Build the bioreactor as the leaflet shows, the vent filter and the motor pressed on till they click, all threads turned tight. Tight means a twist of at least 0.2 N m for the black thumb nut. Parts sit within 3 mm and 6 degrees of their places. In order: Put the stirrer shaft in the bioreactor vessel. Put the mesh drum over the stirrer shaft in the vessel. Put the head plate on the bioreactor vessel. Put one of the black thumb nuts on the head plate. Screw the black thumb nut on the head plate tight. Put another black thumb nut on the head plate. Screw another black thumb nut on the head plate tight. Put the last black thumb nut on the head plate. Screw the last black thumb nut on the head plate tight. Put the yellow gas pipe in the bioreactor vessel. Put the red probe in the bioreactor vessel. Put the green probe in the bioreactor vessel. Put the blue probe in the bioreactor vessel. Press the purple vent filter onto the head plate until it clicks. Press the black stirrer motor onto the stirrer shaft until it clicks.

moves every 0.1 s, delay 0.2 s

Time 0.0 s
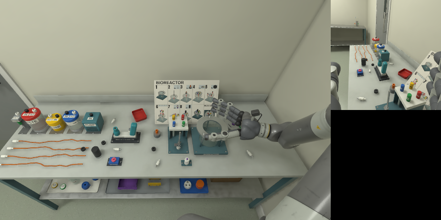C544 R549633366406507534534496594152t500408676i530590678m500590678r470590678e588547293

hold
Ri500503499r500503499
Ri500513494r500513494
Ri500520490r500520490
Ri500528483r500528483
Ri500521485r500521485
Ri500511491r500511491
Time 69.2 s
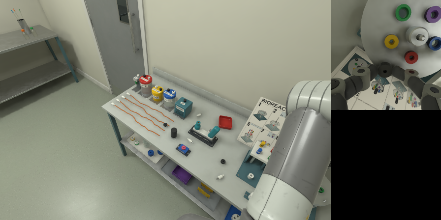C544 R668677335500600500400500506023t500474675i530625657m500520678r470625657e582563317

R500498499500457500500t500495500m500506500
R500498499500450500500t500496499m500506499
R500497500500446500500t500498499m500503499
R501497500501445500500
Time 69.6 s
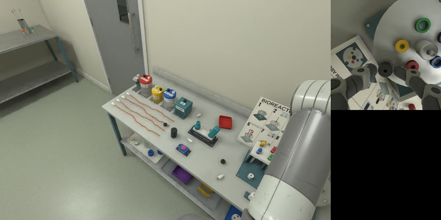C544 R668677335500600500409500459030t500472677i530625657m500525679r470625657e584561314

R501498500501444500500
R500499499500444500500
R500499500500444500500
R500499500500444500500
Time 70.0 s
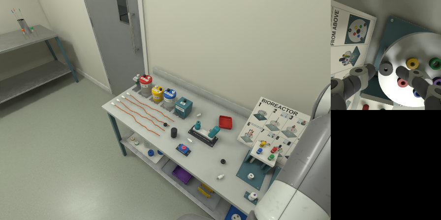C544 R668675335500600500471500404035t500470676i530625657m500528678r470625657e588556306

R500500500500445500500
R500500500500445501500
R501500500500445501500
R500500500500445500500e512497482
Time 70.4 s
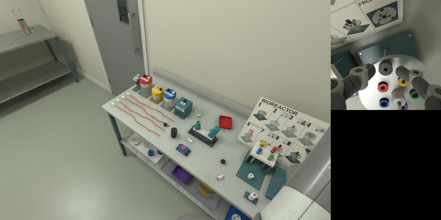C544 R668675335500600500555500416035t500470676i530625657m500528678r470625657e593554299

R500500500501446500500
R500499500500447500500
R500500500500447500500
R499500501500447501500
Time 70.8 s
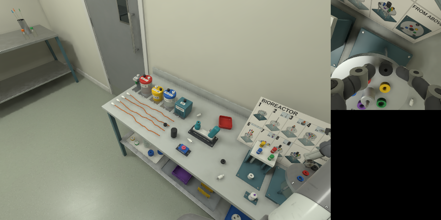C544 R669675335500600500599500486035t500470676i530625657m500528678r470625657e598553291

R500500500500447501500
R500500500500447500500
R499500500500447500500
R499500500500447500500
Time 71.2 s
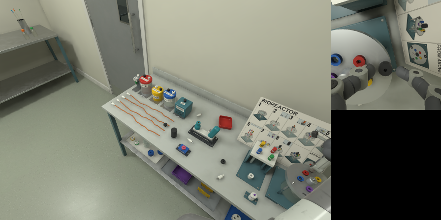C544 R669675335500600500577500564035t500470676i530625657m500528678r470625657e602553286

R500500500500447501500
R500500500500447501500
R499500500500447500500
R499500500500447500500
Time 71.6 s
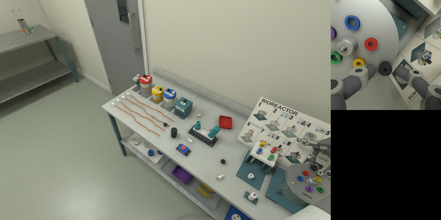C544 R668675335500600500504500600035t500470676i530625657m500528678r470625657e605553280

R500500500500447500500e511504485
R500500500500447500500
R500500499500448500500
R500501500500450500500
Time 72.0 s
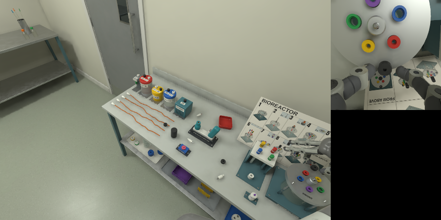C544 R668675335500600500429500571035t500470676i530625657m500528678r470625657e610555274

R500503500500451501500e511509486
R500504499500456501500
R500502499500470500500
R499501500500483500500
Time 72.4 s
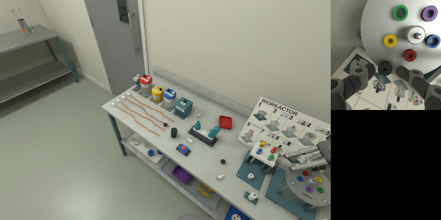C544 R668676335500600500400500491035t500470676i530625657m500528678r470625657e615558268

R499501501500488500500
R501501500500488500500
R500501499500488500500
R500501500500488500500e507505492
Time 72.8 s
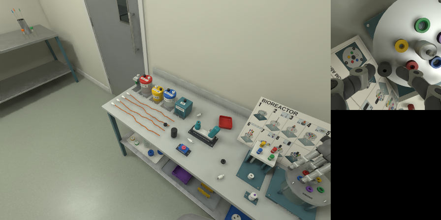C544 R668677335500600500407500463035t500470676i530625657m500528678r470625657e616559267

R500501500500488500500e509508488
R500502499500487500500e515515481
R499501500500489500500e520521475
R501500500
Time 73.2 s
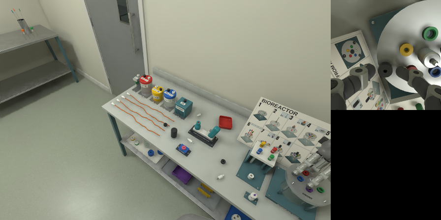C544 R668677335500600500415500448035t500470676i530625657m500528678r470625657e618561264

R501500500
hold
hold
Rt500508500m500491500
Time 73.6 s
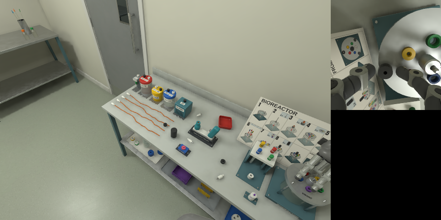C544 R668678335500600500420500440035t500470676i530625657m500528678r470625657e623567257

hold
Rt500506500
Rt500504500
Rt500506499m500495499
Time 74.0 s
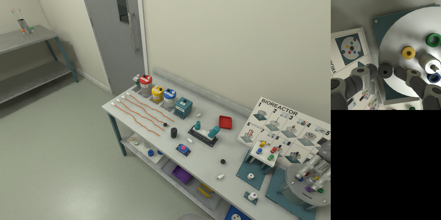C544 R668678335500600500420500440023t500475676i530625657m500521678r470625657e623567257

Rt500508498m500493499
Rt500509497m500491498
Rt500510497m500489498
Rt500511496m500487496
Rm500486495
hold
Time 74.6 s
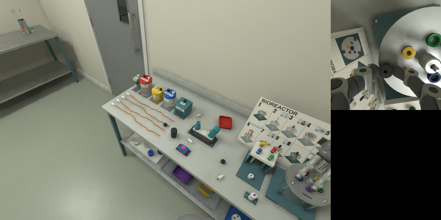C544 R668678335500600500420500440021t500476676i530625657m500520679r470625657e623567258

hold
R500500500500521500500
R499500500500542500500e491490510
R499500500500549500500t500501500m500498499e484483519
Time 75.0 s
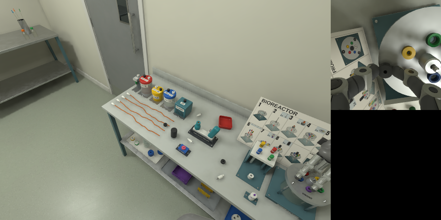C544 R668678335500600500413500451020t500476676i530625657m500520679r470625657e623566258

R499500500500550499500t500502499m500497498
R500499501500551499500t500503498m500496497
R500500500500551500500t500506498m500494497
R500500500500551500500t500508497m500492497
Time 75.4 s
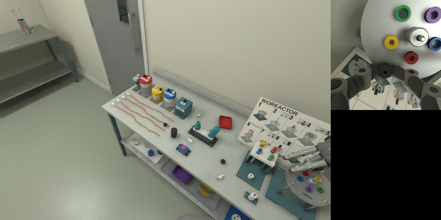C544 R668677335500600500401500516022t500475677i530625657m500520678r470625657e618561264

R500499501500551500500t500509497m500491497
R500499500500551500500
R500499500500551500500
R500499501500551499500
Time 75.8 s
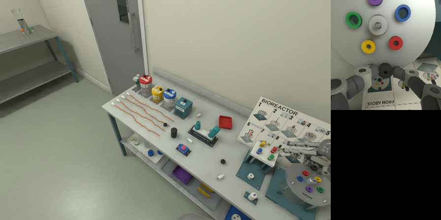C544 R668678335500600500443500582021t500476676i530625657m500520678r470625657e615558269

R500499501500551499500t500501500m500497500
R500499500500552500500t500502500m500495500
R500499500500553500500t500504500m500493500e493497509
R500499500500554500500t500506500m500491500
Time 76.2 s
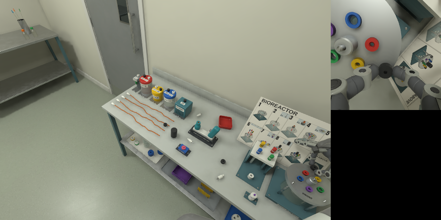C544 R668678335500600500519500598022t500475676i530625657m500521678r470625657e610556275

R500500500500553500500t500508499m500490498
R500500500500553500500t500510497m500489496
R500500500500553500500
R499500500500553500500
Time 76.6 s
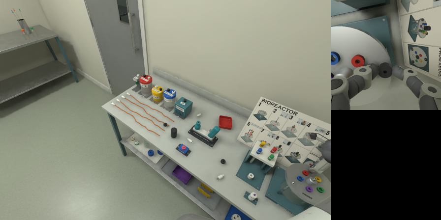C544 R669677335500600500585500552021t500476677i530625657m500520680r470625657e607554280

R500500500499553500500
R500500500499554500500e492499512
R500500500500553499500
R500500499500553499500
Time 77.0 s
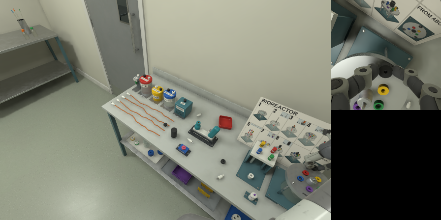C544 R669677335500600500596500472021t500476677i530625657m500521680r470625657e602554286

R499500500500553500500
R499500500500553500500t500501498m500497497
R499500500500554500500t500502498m500495496
R499500500500555500500t500503497m500494496e491502512
